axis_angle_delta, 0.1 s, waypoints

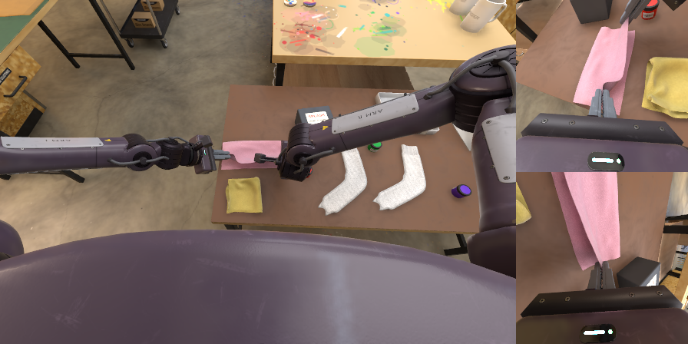R 494 -72 42, 62 0 -79, 79 0 62, 2. L 484 131 44, 42 -59 -69, -91 -27 -32, 2. Base. Camera 119 4 657, 45 2 -89, 5 -100 0

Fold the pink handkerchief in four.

right position: -0.8 0.0 -1.5; rotation: -0.01 -0.96 0.29 0.1; gripper: 0.0
left position: -0.9 0.0 -1.5; rotation: 0.60 -0.60 0.53 3.0; gripper: 0.0
base: 0.0 0.0 0.0
